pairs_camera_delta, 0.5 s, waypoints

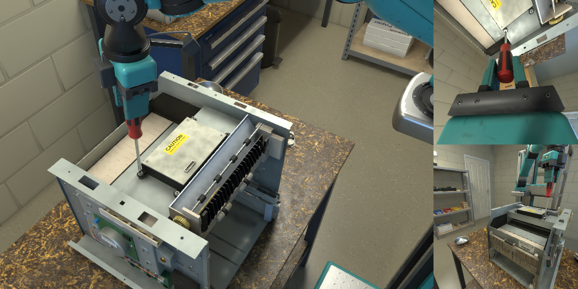R -140 -68 666, -8 69 72, 54 64 -55, 27. Camera 941, 0 -68 -73

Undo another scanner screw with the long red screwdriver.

position x=+0 y=+4 z=+5 rotation rx=+0.1 ry=+0.1 rz=-0.1 grip=-10
